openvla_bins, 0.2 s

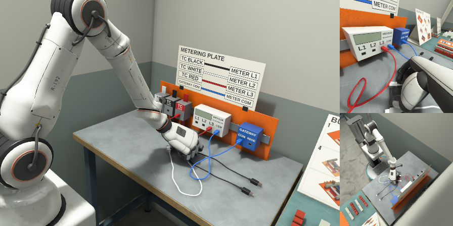R 65 169 1070, 2 66 75, 97 18 -19, 10, tips 25 44 154, 25 90 157, 8 62 106, -14 57 94, -31 56 85. Base. Camera 596, 8 -90 -42

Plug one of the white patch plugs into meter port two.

128 130 129 128 128 128 20 128 128 128 128 128 128 128 128 128 128 128 128 128 128 128 128 128 128
